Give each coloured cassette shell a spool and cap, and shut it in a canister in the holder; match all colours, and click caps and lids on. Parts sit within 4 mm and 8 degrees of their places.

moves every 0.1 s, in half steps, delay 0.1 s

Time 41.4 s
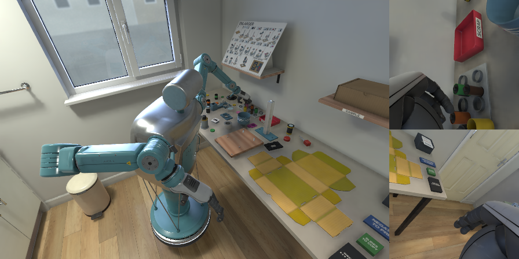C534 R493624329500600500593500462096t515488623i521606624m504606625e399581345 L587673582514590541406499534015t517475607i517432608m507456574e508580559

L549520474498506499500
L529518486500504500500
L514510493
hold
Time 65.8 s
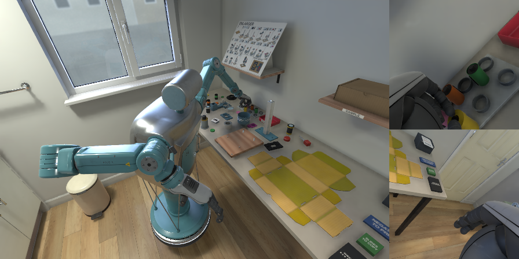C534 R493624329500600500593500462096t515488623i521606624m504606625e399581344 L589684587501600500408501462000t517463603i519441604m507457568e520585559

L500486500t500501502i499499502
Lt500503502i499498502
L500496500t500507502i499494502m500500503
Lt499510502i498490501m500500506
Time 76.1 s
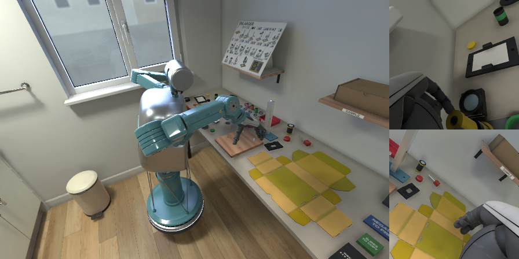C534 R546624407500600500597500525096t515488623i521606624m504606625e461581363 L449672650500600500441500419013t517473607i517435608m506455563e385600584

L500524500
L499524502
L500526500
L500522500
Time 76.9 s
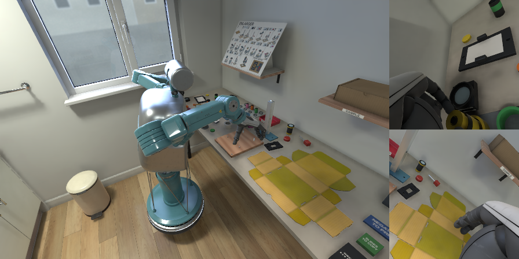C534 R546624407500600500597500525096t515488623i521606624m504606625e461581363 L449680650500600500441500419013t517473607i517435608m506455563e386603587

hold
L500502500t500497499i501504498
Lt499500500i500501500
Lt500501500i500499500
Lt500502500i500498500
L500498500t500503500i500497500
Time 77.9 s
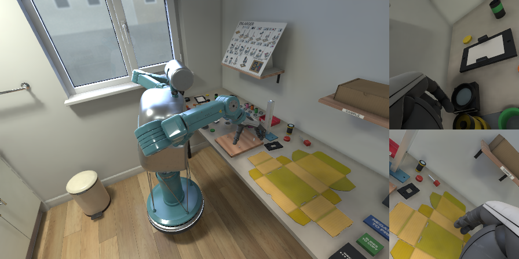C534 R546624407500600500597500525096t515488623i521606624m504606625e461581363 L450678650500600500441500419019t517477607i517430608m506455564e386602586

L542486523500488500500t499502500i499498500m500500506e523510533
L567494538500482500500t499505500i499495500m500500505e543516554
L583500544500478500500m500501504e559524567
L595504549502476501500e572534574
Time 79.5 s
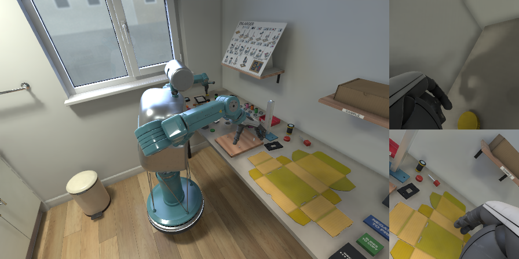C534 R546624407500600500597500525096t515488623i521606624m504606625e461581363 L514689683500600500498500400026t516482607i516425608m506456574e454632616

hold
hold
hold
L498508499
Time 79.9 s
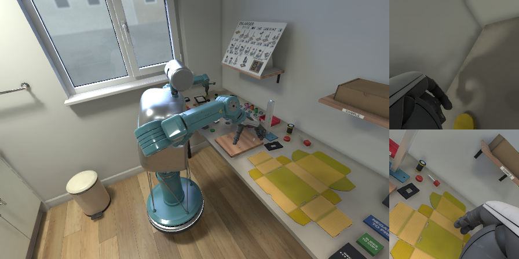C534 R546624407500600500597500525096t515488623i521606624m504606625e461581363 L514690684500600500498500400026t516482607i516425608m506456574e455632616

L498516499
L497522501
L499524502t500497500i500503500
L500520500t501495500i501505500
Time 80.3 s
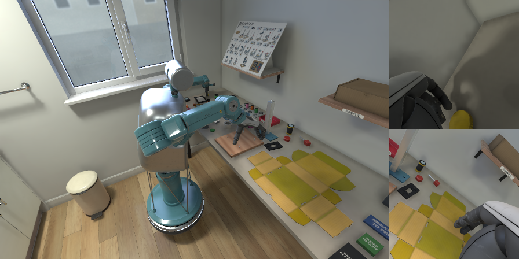C534 R546624407500600500597500525096t515488623i521606624m504606625e461581363 L514694684500600500498500400025t516481607i516425608m506456574e455634616

L501514498i501505500
L500508500i500505500
Lt500500499i500503500
Lt499502499i500502499
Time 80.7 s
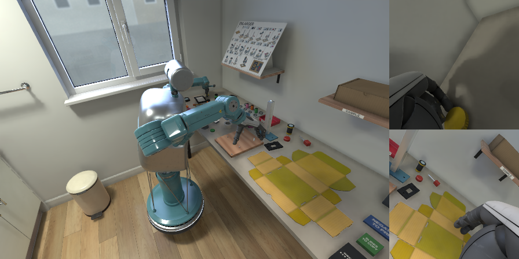C534 R546624407500600500597500525096t515488623i521606624m504606625e461581363 L514695684500600500498500400019t517478607i517430608m506456574e455635616

Lt499499499i500503499m500500497
Lt500496499i501504499
Lm500500497
L500498500t501494499i501506499m500500497
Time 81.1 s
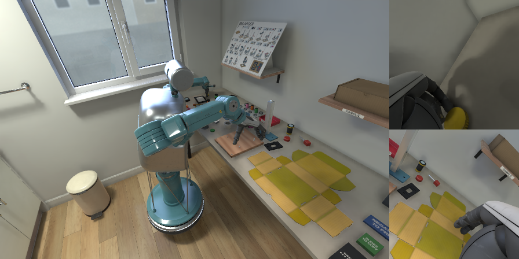C534 R546624407500600500597500525096t515488623i521606624m504606625e461581363 L514696684500600500498500400019t516478606i517431607m506456572e455635616

L498486499500496500500t501495499m500500497
L493472495500492500500t500496499i500505499m500500497
L477458487500482500500t500498499i500503499m500500497
L459454479500474500500t500499499m500500497
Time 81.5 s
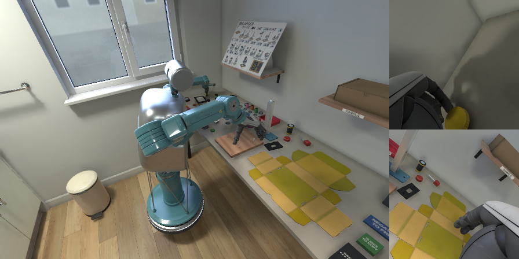C534 R546624407500600500597500525096t515488623i521606624m504606625e461581363 L512690682500600500505500400018t517477607i517431608m506456567e453632616

L441458470500466500500
L429466463500464500500t500498499i501504499
L423472460500462500500i501505498m500499499
L421476460498462499500t500497499m500499498
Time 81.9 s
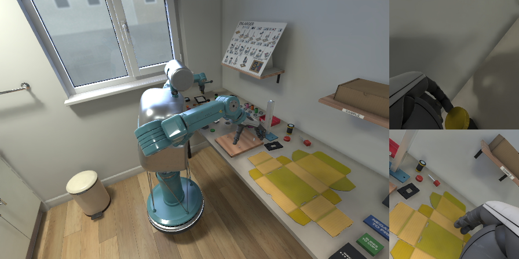C534 R546624407500600500597500525096t515488623i521606624m504606625e461581363 L500683676500600501526501404018t517477606i517431608m506456565e443628617

L420482457497462501500t500496499i501506498
L420484457497462501500
L420486457497462501500i501506498m500500499
L418488456497462501500e450476491
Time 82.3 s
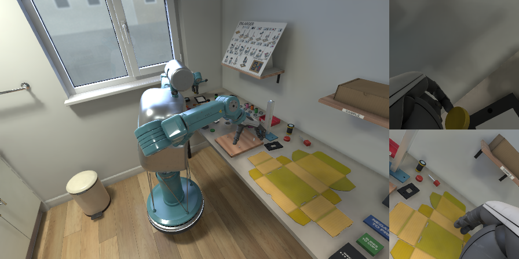C534 R546624407500600500597500525096t515488623i521606624m504606625e461581363 L481679666500600501555500416018t517477607i517432608m506455564e428620616

L418492456499460502500e450480486
L420492457500460500500e450482484
L419494459498462499500
L419494459497464501500
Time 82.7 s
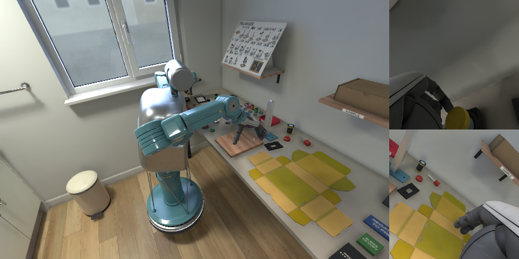C534 R546624407500600500597500525096t515488623i521606624m504606625e461581363 L466677658500600501574501433018t517477607i517432608m506455563e420617614

L427496462497466501500
L440496467498470499500
L456498476500478500500
L470498484499486502500t499498499i500503499
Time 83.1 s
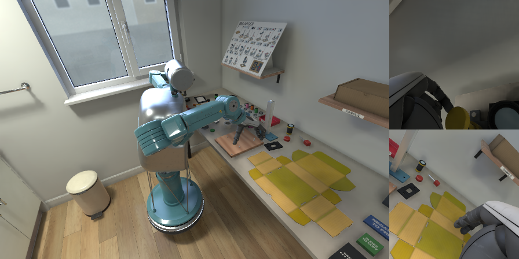C534 R546624407500600500597500525096t515488623i521606624m504606625e461581363 L452676651501600501587500452018t517477607i517432608m506455563e410612609

L486500492t499499499m500500501
L494500498m500500502
Lm500501503
hold
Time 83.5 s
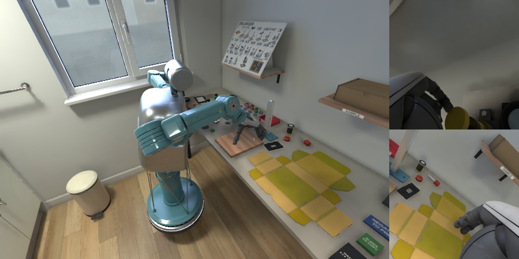C534 R546624407500600500597500525096t515488623i521606624m504606625e461581363 L449676649500600500589500455018t517477607i517431608m506456565e408611608

L502502501
L503512499500498500500
L505522498
L503522499
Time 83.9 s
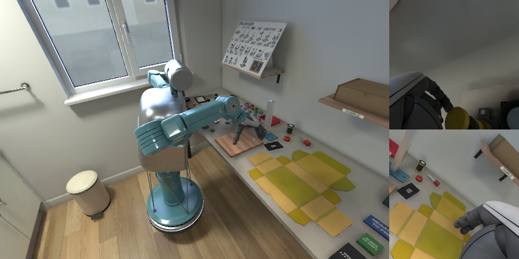C534 R546624407500600500597500525096t515488623i521606624m504606625e461581363 L449678649500600500590500456018t517477607i517431608m506456566e408611608

L500520500
L500516500
L502512501
L502508501
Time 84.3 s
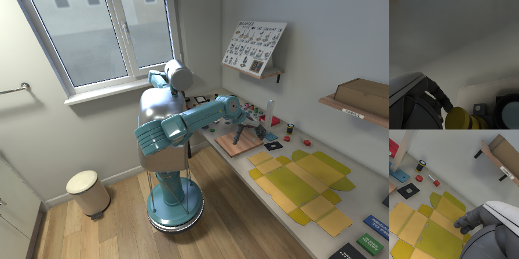C534 R546624407500600500597500525096t515488623i521606624m504606625e461581363 L449682649500600500590500456018t517477607i517431608m506456566e409612609

L500506500
L498504499
hold
hold
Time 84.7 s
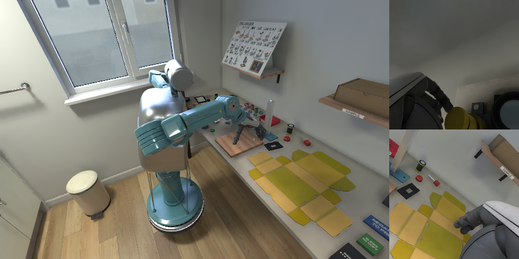C534 R546624407500600500597500525096t515488623i521606624m504606625e461581363 L449683649500600500590500456018t517477607i517431608m506456566e410612609

hold
Li500502500
L502498501t500500501i500501500
Lt500501500i500499500
Lt500502500i500498500
Lt500503500
L500498500t500503500i500498500
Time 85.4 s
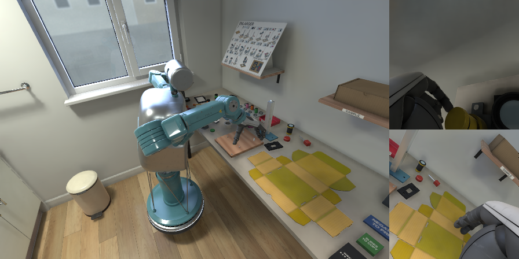C534 R546624407500600500597500525096t515488623i521606624m504606625e461581363 L449682649500600500590500456020t517478607i517429608m506456566e410612609

L499490502t500501500
L501484503i500498499m500500504
L502486501m500500506
L502492501t500497500i500503500m500500507
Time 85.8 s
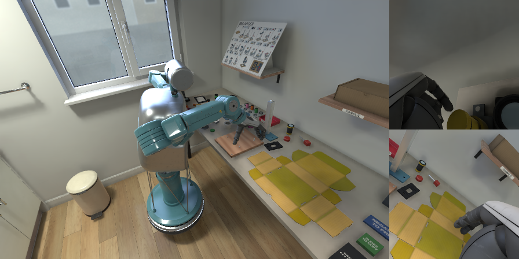C534 R546624407500600500597500525096t515488623i521606624m504606625e461581363 L449681649500600500590500456023t517480607i517427608m506456567e409612609

L500496500t500494499i500505500
L500500500
Li500504500
L500502500i500502500
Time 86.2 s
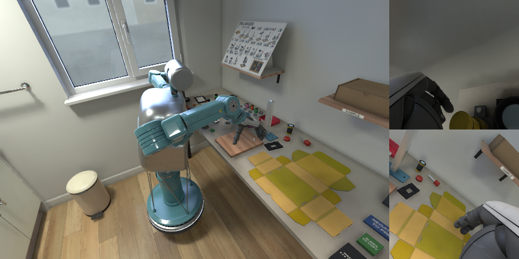C534 R546624407500600500597500525096t515488623i521606624m504606625e461581363 L450679649500600500590500456017t517475606i517431608m506457574e409612609

Lt500499500
Lt500501500i500502499
Lt501500500i500501500
L500502500t500499500i500502500
L500504500t501495499i501504499m500500498
L500506500t500499500i500499500m500500501
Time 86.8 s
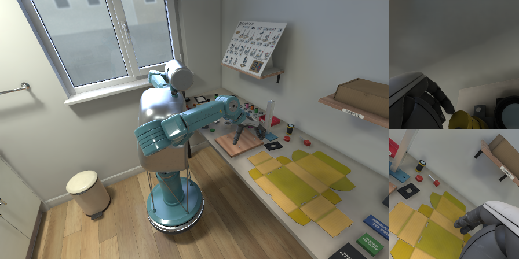C534 R546624407500600500597500525096t515488623i521606624m504606625e461581363 L450680649500600500590500456013t517473606i517434607m506457574e409612609

L500510500i500498500m500500501
L498516499
L499522497t500501501
L498528499498500499500i499499502
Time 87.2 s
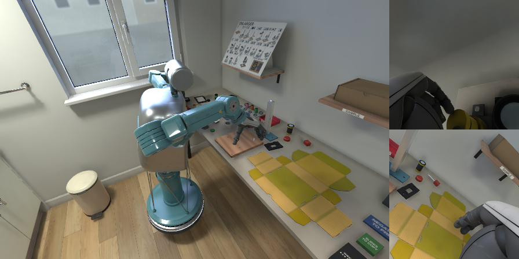C534 R546624407500600500597500525096t515488623i521606624m504606625e461581363 L450681649500600501590500456011t517472605i518434606m506457574e410612609

L500532500t500502502i499498503
L498532499t500500501i499499502
Lt501498501i500501501m500500498
Lt501496501i500504501m500500497
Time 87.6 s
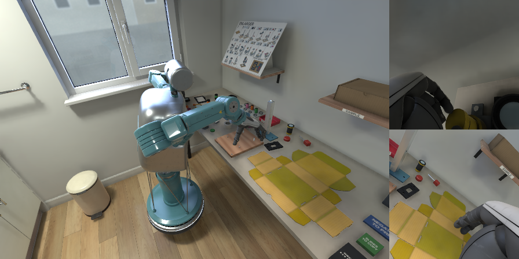C534 R546624406500600500597500525096t515488623i521606624m504606625e461581363 L450682649501600501590500456011t517471603i518433604m506457574e410612609

Lt501494501i501506501m500500497
L498526499t501493500i501507500m500500497
L500508500t501494501i500505501m500500497
L502490501t501496502i500503502m500500497
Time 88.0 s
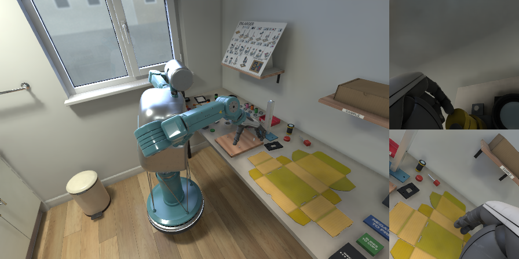C534 R546624406500600500597500525096t515488623i521606624m504606625e461581363 L449682649500600501590500456005t517468602i519438603m506457570e410612609

L502486501t500501502i499500502m500500497
L503488499500502500500t500503501i500498501m500500497
L509488499500506500500t499507502i499494502m500500506
L518484503500510500500t500506502i499495502m500500506
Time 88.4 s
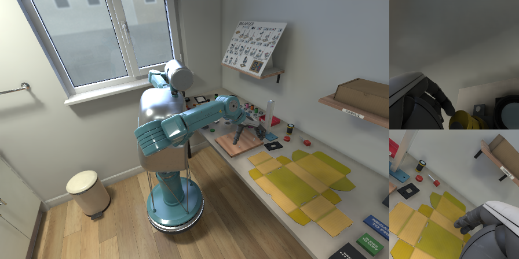C534 R546624407500600500597500525096t515488623i521606624m504606625e461581363 L450680649500600500589500455005t518467605i518438606m506457567e409612609

L537484504500518500500t499510502i498492501m500500506
L556488505500528500500t499509501i499492501
L570490509500534500500i499494500e530524516
L576492509500536500500t500503499e538522518
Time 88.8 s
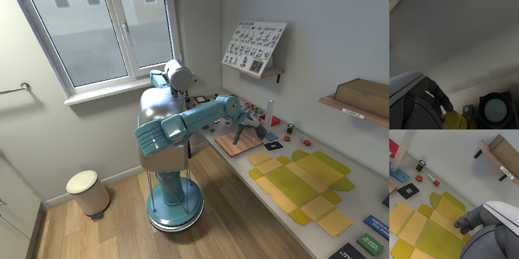C534 R546624407500600500597500525096t515488623i521606624m504606625e461581363 L459677650500600500581500441020t517478607i517428608m506457574e412613610

L579494508500536500500e543516517
L579496508500536500500e541518516
L581494509501536498500
L581496509501538498500
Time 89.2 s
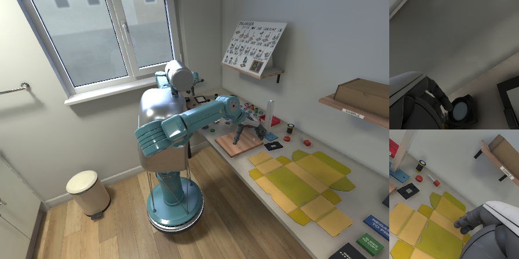C534 R546624407500600500597500525096t515488623i521606624m504606625e461582363 L476675652500600500563500422023t517480606i516427608m506457574e421617614

L581498509501538498500
L578498510500536500500
L578498510501536498500
L579500508501536498500
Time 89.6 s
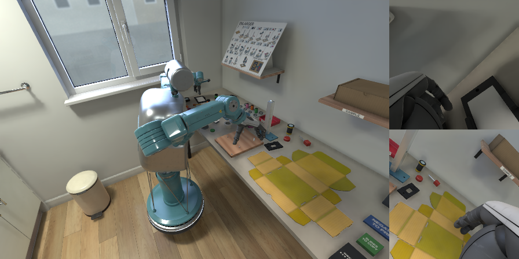C534 R546624407500600500597500525096t515488623i521606624m504606625e461581363 L495674654500600499536499407023t517480606i516427608m506457574e432622617

L581500509503538499500
L581502509502538501500
L581502509500536500500
L579502508501536498500
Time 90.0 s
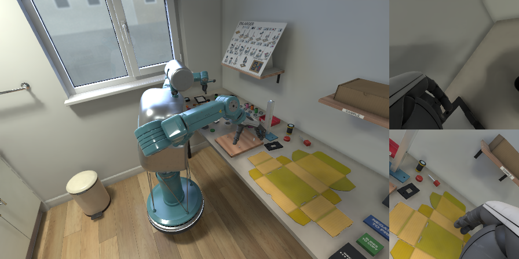C534 R546624407500600500597500525096t515488623i521606624m504606625e461581363 L510675655500600500512500401023t517480606i516427608m506457574e440625618

L579504508501538498500
L576506509501536498500e546508497
L570510509501532498500e545504496
L558512506501528498500
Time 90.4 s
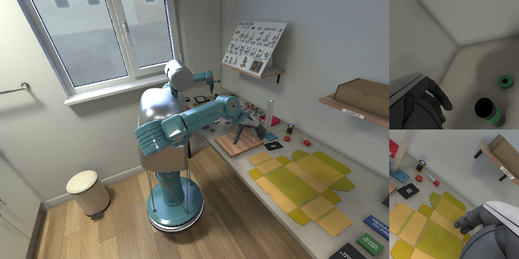C534 R546624407500600500597500525096t515488623i521606624m504606625e461581363 L529676658500600500483500401023t517480606i516427608m506457574e452629617

L540512503500520500500
L525512503500514500500
L510508502
L503504499
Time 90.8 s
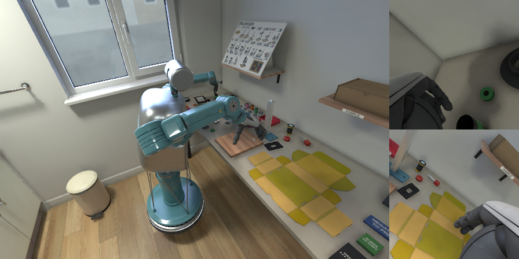C534 R546624407500600500597500525096t515488623i521606624m504606625e461581363 L535678658500600499472499404023t517480606i516427608m506457574e456630616

hold
hold
L499510502503500499500
L497522503
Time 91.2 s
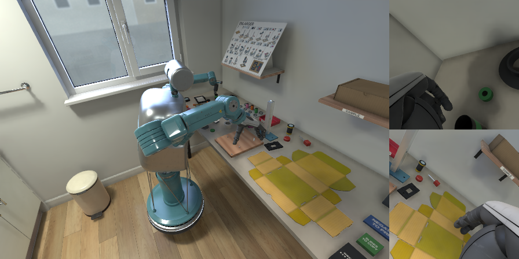C534 R546624407500600500597500525096t515488623i521606624m504606625e461581363 L535678658500600500472500404023t517480606i516427608m506457574e456630616

L497530503
L499532502t500497500i500503500
L502526501t500495500i500505500
L500520500
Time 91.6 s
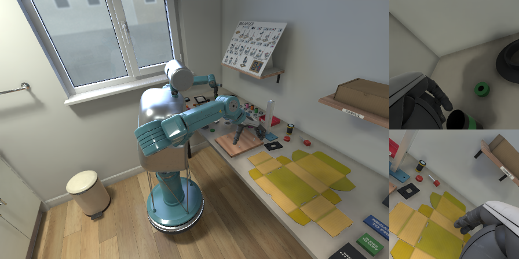C534 R546624407500600500597500525096t515488623i521606624m504606625e461581363 L535685659501600501472501404021t517478606i517428608m506457574e456632616

Li500505500
Lt500502500i500501500
Lt500501500i500502499
Lt500497499i500503498m500500497
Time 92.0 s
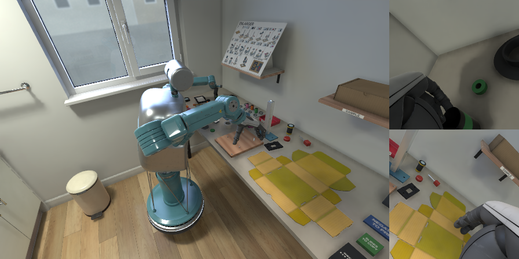C534 R546624407500600500597500525096t515488623i521606624m504606625e461581363 L535686659501600501472501404017t517477606i517432608m506457574e456632616

Lt500495499i500504498
Lm500500497
L500498500t501495499i501506499m500500497
L496482499m500500497
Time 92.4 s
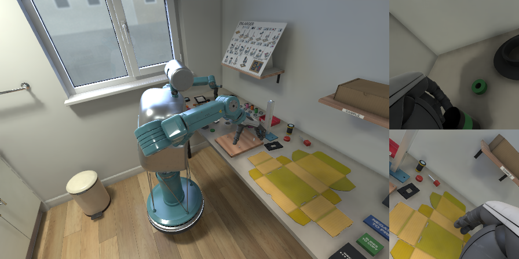C534 R546624407500600500597500525096t515488623i521606624m504606625e461581363 L535686658501600501472501404015t517475606i517433607m506457570e456632616

L488464497m500500497
L461454489m500500497
L434452482
L411456475m500500497
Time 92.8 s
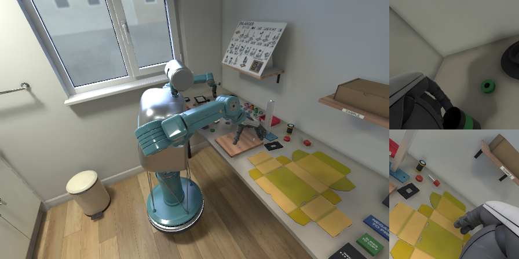C534 R546624407500600500597500525096t515488623i521606624m504606625e461581363 L529679657501600501472501404015t518475606i517433608m506457567e452630617

L400464470497500501500
L392474469
L390482469m500499498
L390486469e394454468
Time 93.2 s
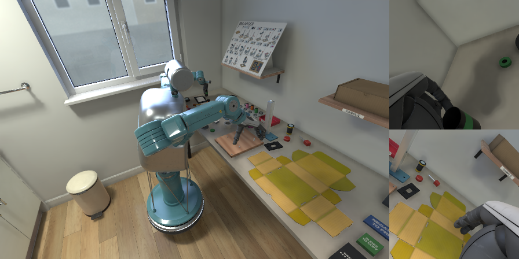C534 R546624407500600500597500525096t515488623i521606624m504606625e461581363 L508672651501600501472501404015t518475606i517433608m506457564e430621616

L390490469e396458458
L388494468e396460447
L388498468
L390502469
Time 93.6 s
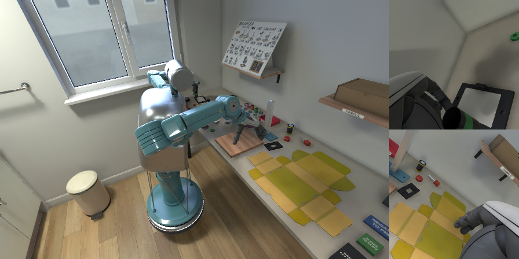C534 R546624407500600500597500525096t515488623i521606624m504606625e461581363 L481670643501600501472501404015t518475606i517433608m506456563e402609604

L392508467
L402516471
L416522477e444488435
L444524484e466500456
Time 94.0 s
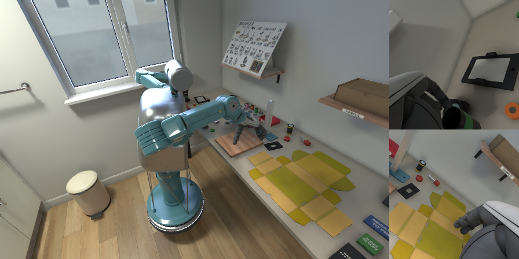C534 R546624407500600500597500525096t515488623i521606624m504606625e461581363 L460673637501600500472501404015t518475606i517433608m506456563e387604589

L469524492
L488516497
L496506499499500502500
hold
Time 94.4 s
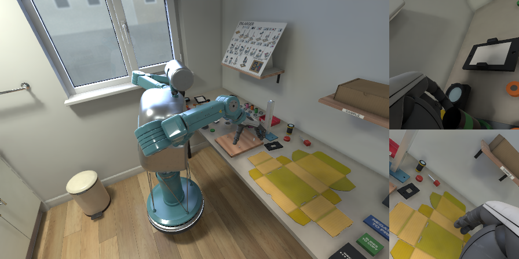C534 R546624407500600500597500525096t515488623i521606624m504606625e461581363 L456676636500600500472500404015t518475606i517433608m506456563e384604586

hold
L502510501
L500520500
L500524500
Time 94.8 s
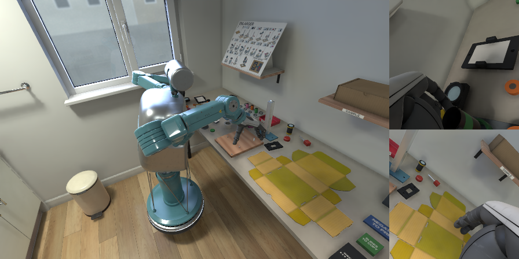C534 R546624407500600500597500525096t515488623i521606624m504606625e461581363 L456678636500600500472500404015t518475606i517433608m506456563e385605587

L500522500
L500520500
L500520500
L500518500
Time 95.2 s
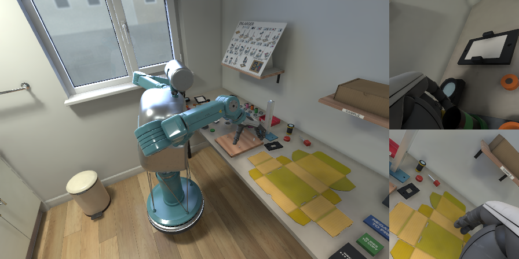C534 R546624407500600500597500525096t515488623i521606624m504606625e461581363 L456682636500600500472500404015t518475606i517433608m506456563e385606588

L500512500
L500508500
hold
L500500500
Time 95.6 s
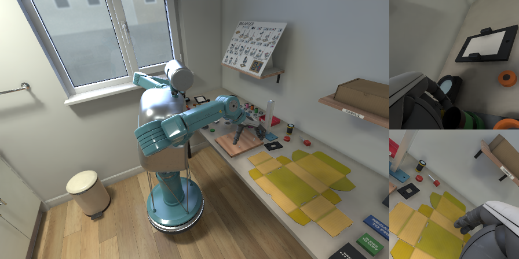C534 R546624407500600500597500525096t515488623i521606624m504606625e461581363 L456685636500600500472500404015t518475606i517433608m506456563e386607589

hold
Lt499497499i501505499
Lt500499500i500502500
L500502500t500501500i500499500
Lt500502500
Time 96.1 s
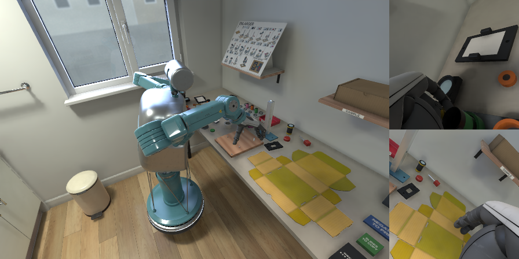C534 R546624407500600500597500525096t515488623i521606624m504606625e461581363 L456685636500600500472500404016t517475607i517432608m506456563e386607589

L500500500t500502500i500498500
Lt500503500i500498500
L500494500t500503500i500497500
L502482501t499502500m500501503
